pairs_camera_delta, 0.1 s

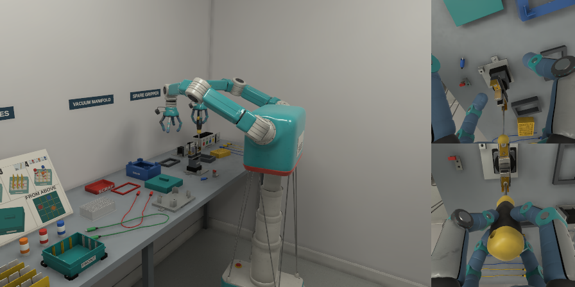R -94 -126 1908, -3 96 26, -21 -27 94, 23, tips 0 -15 123, 20 0 122, 0 21 122, -18 0 122. L -245 -78 1782, -4 96 27, -100 -5 3, 60, tips 0 37 123, 95 0 110, 0 -36 123, -93 0 111. Base. Camera 1549, 4 -96 -27

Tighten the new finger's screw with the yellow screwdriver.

R: position x=-1 y=+1 z=+1 rotation rx=-1.5 ry=+29.4 rz=+7.8 grip=-15 thumb thumb_x=+3 thumb_y=+30 thumb_z=-22 index index_x=-42 index_y=-1 index_z=-37 middle middle_x=+9 middle_y=-40 middle_z=-31 ring ring_x=+35 ring_y=-1 ring_z=-27 | L: position x=+0 y=+0 z=+0 grip=+1 thumb thumb_x=+0 thumb_y=+0 thumb_z=+0 index index_x=+1 index_y=+0 index_z=-1 middle middle_x=+0 middle_y=+0 middle_z=+0 ring ring_x=-3 ring_y=+0 ring_z=-3 | base forward=+0 left=+0 turn_left=+0.0
